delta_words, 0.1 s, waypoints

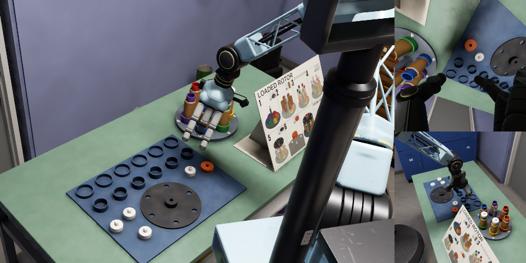R 124 966 1263, -21 97 7, -30 1 -95, 64, tips 0 -45 176, 30 123 159, 0 43 178, -30 124 158. Camera 2007, 6 62 78, 99 -10 0

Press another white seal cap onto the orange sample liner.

R left 15 down 17 near 35 ccw 16 tipleft 3 close 1t500500500i500503498m500500500r500501499
